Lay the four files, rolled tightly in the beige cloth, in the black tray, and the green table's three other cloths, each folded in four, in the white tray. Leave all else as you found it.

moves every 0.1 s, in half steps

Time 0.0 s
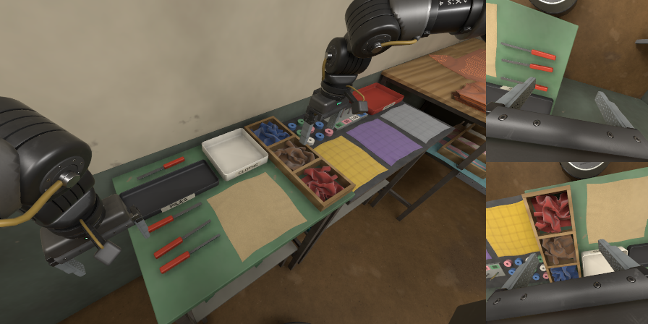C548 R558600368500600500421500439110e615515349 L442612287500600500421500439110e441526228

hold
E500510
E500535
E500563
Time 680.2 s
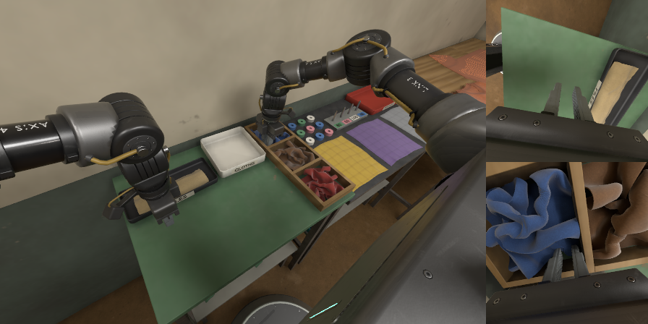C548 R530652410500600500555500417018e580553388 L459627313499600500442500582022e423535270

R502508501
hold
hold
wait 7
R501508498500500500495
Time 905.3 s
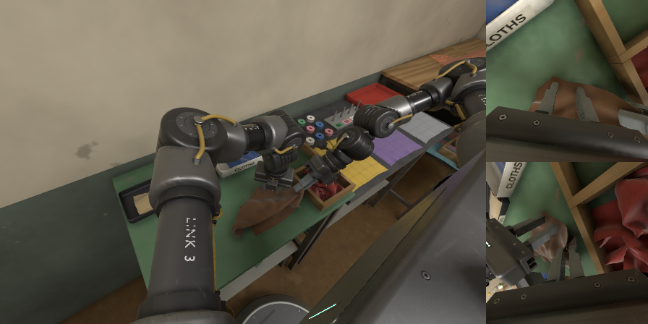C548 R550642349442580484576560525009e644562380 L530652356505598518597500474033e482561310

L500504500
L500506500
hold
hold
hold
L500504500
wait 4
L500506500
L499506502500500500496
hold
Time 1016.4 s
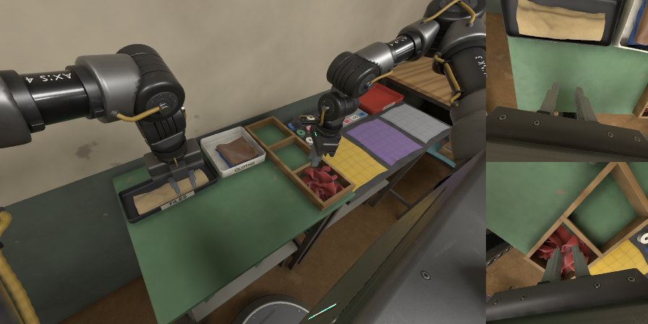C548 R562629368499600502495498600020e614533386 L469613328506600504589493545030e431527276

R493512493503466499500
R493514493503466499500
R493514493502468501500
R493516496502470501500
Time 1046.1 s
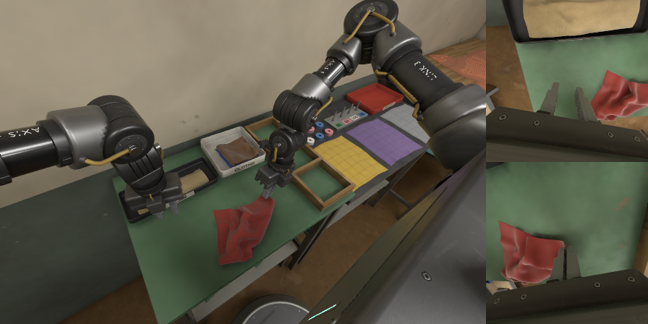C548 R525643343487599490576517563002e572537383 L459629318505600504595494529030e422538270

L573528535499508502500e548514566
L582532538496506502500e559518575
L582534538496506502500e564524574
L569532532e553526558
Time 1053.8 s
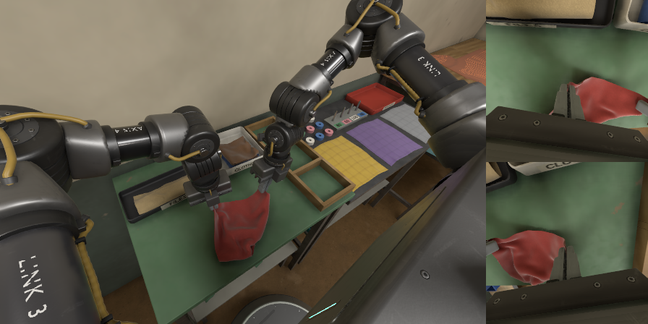C548 R521637346485599495581515557002e569532381 L484639330507599509591490540002e436547288

R476458511508506505500 L471454498507486497500
R476458511510504506500 L472452499507486500500
R475458513510504506500e493458481 L472452499506488502500
R477456514508502505500 L472452499505490503500
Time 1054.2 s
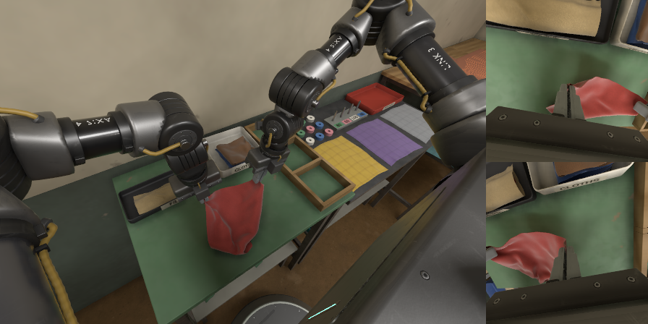C548 R515628348481598502582515555002e568524377 L478628330506599515587487548002e431541281

R478454512508500505500 L473452497507492504500
R475450513507500507500 L475450498508492505500e492458476
R474450514507502507500 L476450501508492505500
R474448514507502507500 L476450501508490505500
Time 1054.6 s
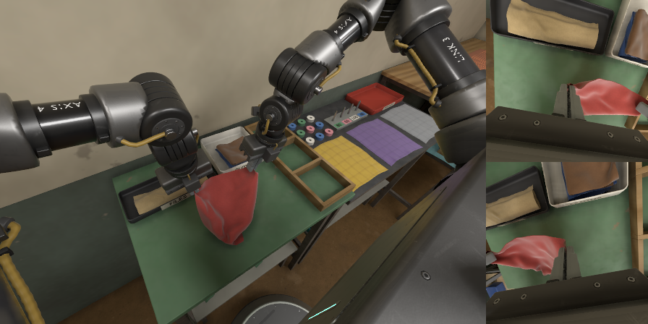C548 R510618351477597508582515555002e569516374 L472618330502598520584488553002e429533276

R474450514508502505500 L476450501510492506500
R474450514508500505500 L475452503512494508500
R476454515508500505500 L476456504510496506500
R477458518507502507500 L479458508509498508500
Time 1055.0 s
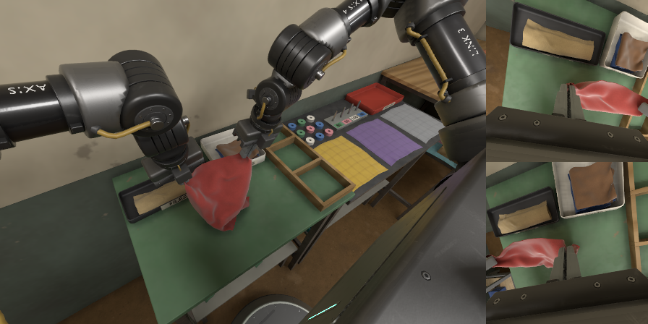C548 R506608354473596513581515556002e570510371 L468609330497596527582487556002e427526271

R475458520509502508500e505472484 L476458511509498508500e506458480
R476458523509500508500e504472483 L475458513511498509500e510448478
R474458522511500509500 L474458514511498509500e507458478
R474460522511502509500 L473460516511500509500e503472481
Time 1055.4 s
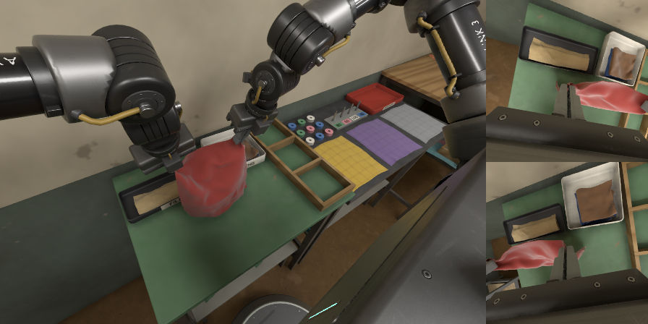C548 R500599359467592520581516557002e571505368 L462599333490593535582488556002e429517267

R474464522511502509500 L473464516512500508500
R478468519510500506500 L476468515510498506500
R484476514507500504500 L482478513508498505500
R490484508505500503500 L490486508
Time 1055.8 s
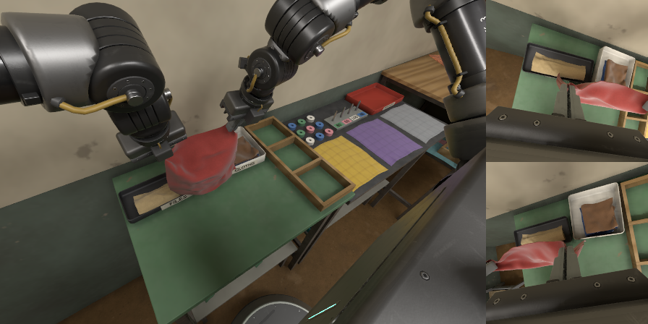C548 R495592363463589526580516557002e572502366 L457593336485590541582488555002e429514264

R495494504 L497492505
L499496502502500501500
hold
hold
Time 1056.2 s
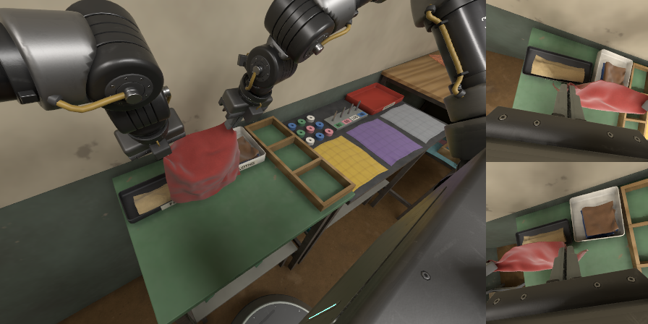C548 R495591363462589527580516558002e572502365 L457592337485589543583488555002e428514264

hold
hold
hold
R502500501
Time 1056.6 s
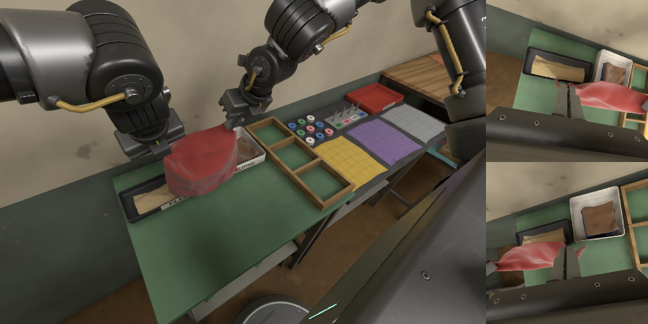C548 R495591363462589527580516557002e572502365 L457592337485589543583488555002e428514264

hold
hold
R501500498
hold
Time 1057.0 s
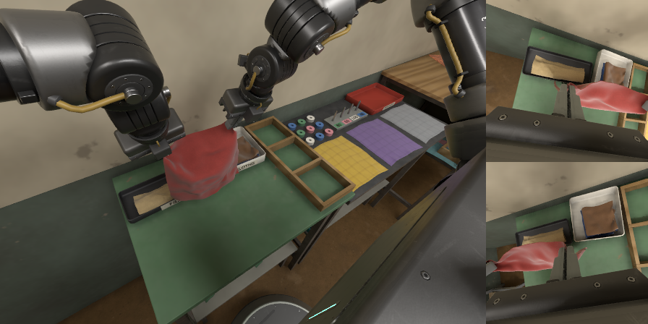C548 R495591363462589527580516557002e572502365 L457592337485589543583488555002e428514264

hold
hold
hold
hold
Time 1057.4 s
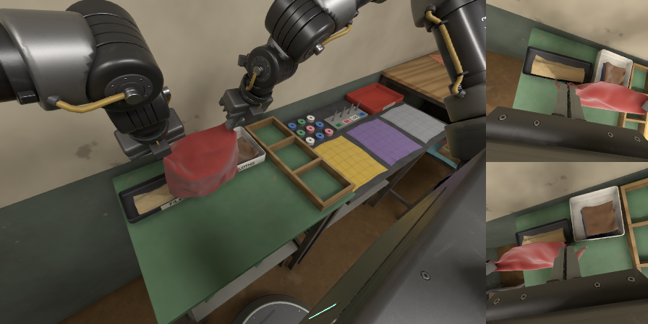C548 R495591363462589527580516557002e572502365 L457592337485589543583488555002e428514264

hold
hold
hold
hold
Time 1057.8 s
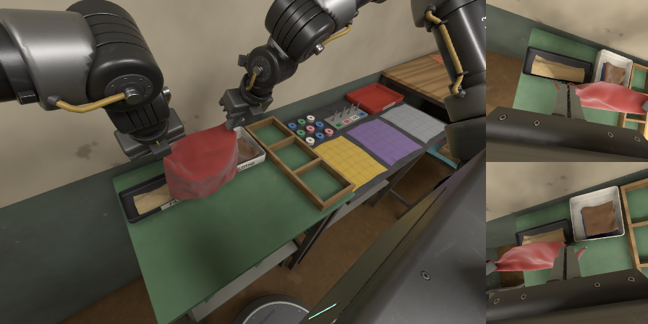C548 R495591363462589527580516557002e572502365 L457592337485589543583488555002e428514264

hold
hold
hold
hold
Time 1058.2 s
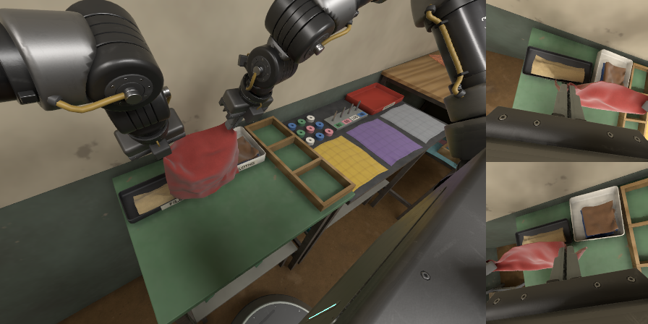C548 R495591363462589527580516557002e572502365 L457592337485589543583488555002e428514264

hold
hold
hold
hold
R500508500498500499500 L502506494498500499500
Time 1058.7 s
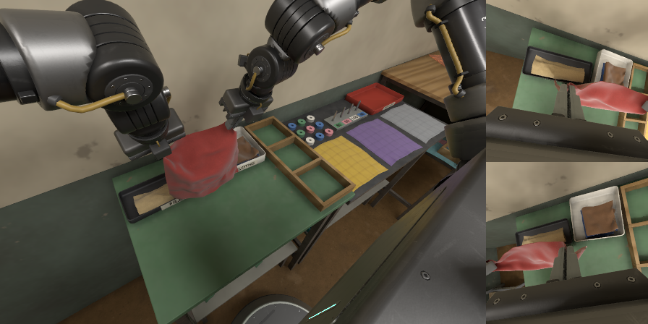C548 R495591363462589527580516557002e572502365 L457592337485589543583488555002e428514264

R500518500 L502514489
R500530500497500498500 L504522483497500501500
R500534500495500497500 L508528479497500501500
R501536498493500496500 L511530479497500498500
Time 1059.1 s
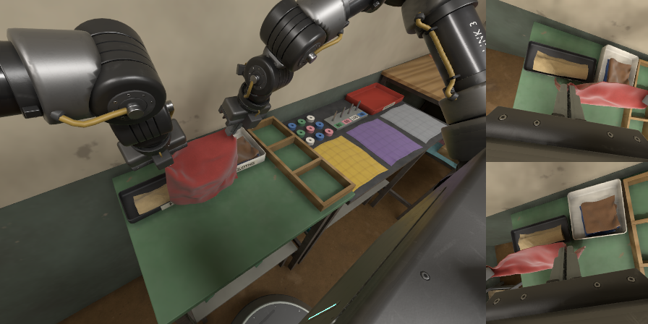C548 R495598363464590524580516557002e570505367 L458597333485590541583489555002e428516264

R503534495495500497500 L513528480496500495500
R510532488495500497500 L512528481495500497500
R516530479496500495500 L515530481495500497500
R521528475494500494500 L516530479493500496500
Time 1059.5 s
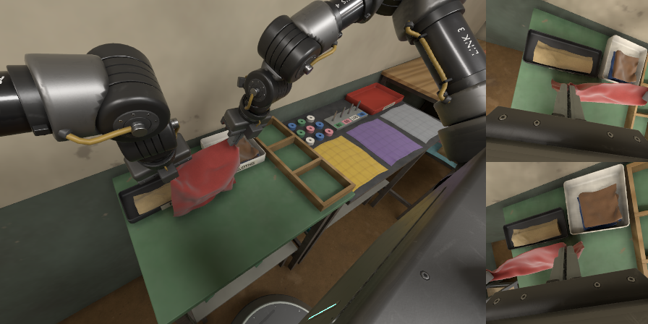C548 R497605360467592521581516557002e568509369 L461603329487592538582488556002e426519265

R522528473493500496500e492506502 L517528477493502493500
R523530472492500495500 L518530476493502493500
R522530469492500495500 L520532477492500495500
R524530470493500493500 L522532473492500495500
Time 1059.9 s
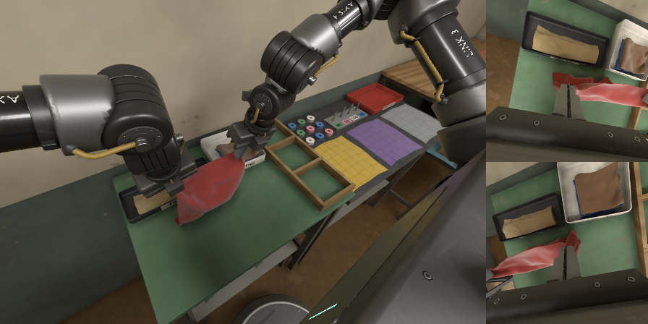C548 R502611354471594516581516556002e566512370 L464610324492594532582488556002e425523267

R524530470493500493500 L523530472493500493500
R526530467493498493500 L523530472493500493500e498512503
R524528466492498495500 L521530471490502494500
R526528467492500495500 L522528469490502494500
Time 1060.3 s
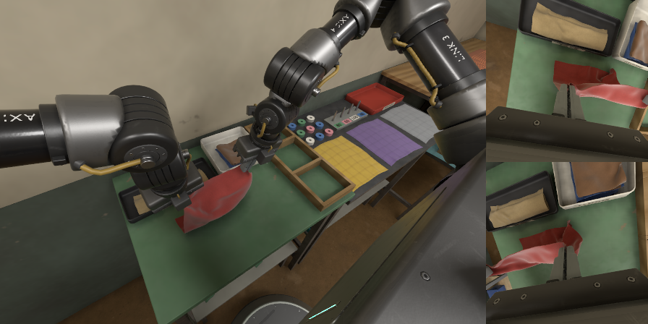C548 R507617347475596510582516556002e565515371 L469616318496596527582488556002e425526268

R527528470493500493500 L524528470491500492500
R525530468493500493500 L523530472493500493500
R525530468491500492500 L523530472492500495500
R524528470490498494500e491518504 L524530470490502494500
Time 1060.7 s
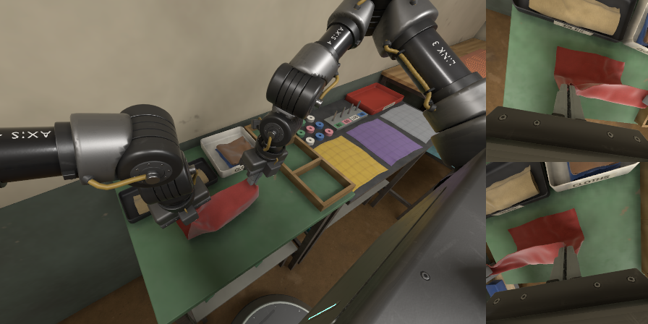C548 R512623340480598504582515555002e562519373 L474622312501598521581487557002e425530270

R524526470492498495500 L524528470490502494500
R523526472492500495500 L523526472491500492500
R522526474493500493500 L519526474493500493500
R519526474491500492500 L516526479491500492500
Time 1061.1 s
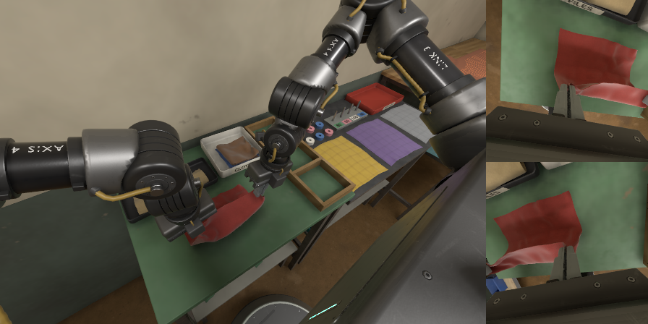C548 R517629335484599498583514555002e560523374 L478628306506599514581487557002e424535271

R517524477491500492500 L515524481490502494500
R514520483492500495500 L511520486490502494500
R511518486492498495500 L509518489493500493500
R506510494 L502510497496500495500
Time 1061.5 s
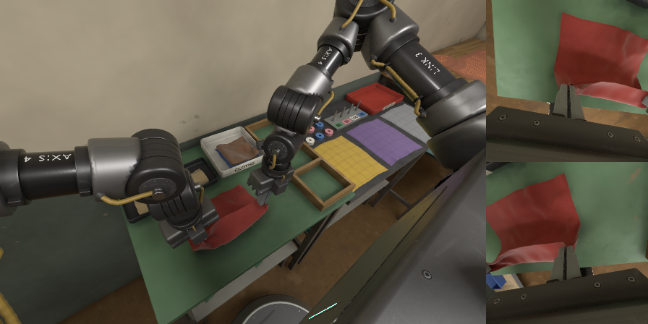C548 R520633331488599492583514554002e559528375 L480632303511599508581486557002e423540272

R496504507 L494504506
R484498518 L486500517
R479498525 L480498528
R479498529 L476500530
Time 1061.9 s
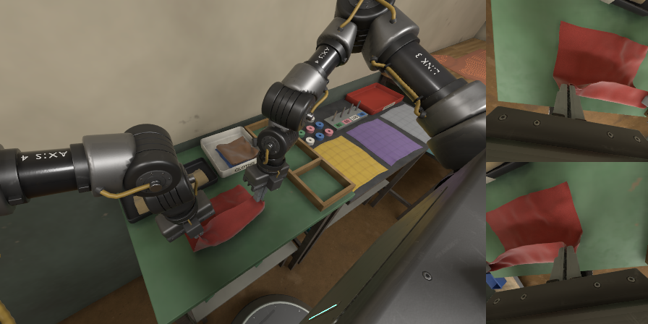C548 R517633334489599492583514554002e560529376 L478632307511599508581486557002e422541271

R479502529e503498502 L477502528e501496498
R477508528 L478508527
R477512528 L478514527
R479518525 L479520525
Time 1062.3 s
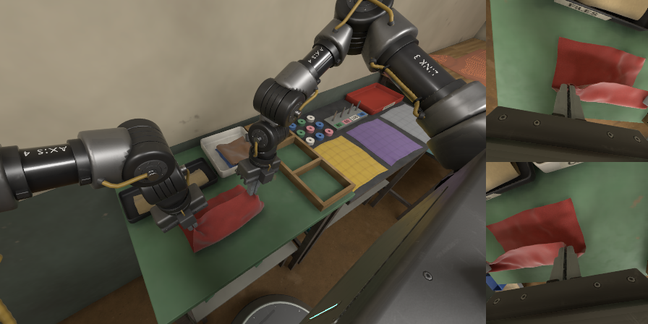C548 R512635341489599492583514554002e561530376 L473635313511599508581486557002e422541271

R482520524 L481520526
R485518519 L485518519
R490512512 L490512512
R495506504 L496506507
